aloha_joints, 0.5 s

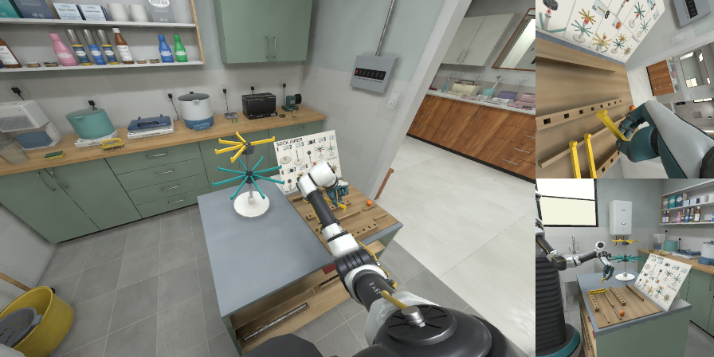R joints 27 29 80 -14 -99 33, 442 -549 142, -37 -19 -91, 54 -84 -5, 4, tips 15 37 124, 24 56 125, 6 56 126, -10 42 57, -22 41 52. Torso joints 455. Base. Camera 70 -43 692, 72 -34 -60, -43 -90 0
[0.476, 0.510, 1.392, -0.248, -1.725, 0.578, 0.04, 0.015, 0.037, 0.124, 0.024, 0.056, 0.125, 0.006, 0.056, 0.126, -0.010, 0.042, 0.057, -0.022, 0.041, 0.052, 0.455, 0.000, 0.000, 0.000]

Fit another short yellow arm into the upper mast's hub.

[0.614, 0.464, 1.470, -0.047, -1.561, -0.017, 0.00, 0.016, 0.045, 0.121, 0.023, 0.051, 0.124, 0.006, 0.052, 0.124, -0.010, 0.041, 0.057, -0.021, 0.040, 0.052, 0.455, 0.000, 0.000, -0.001]
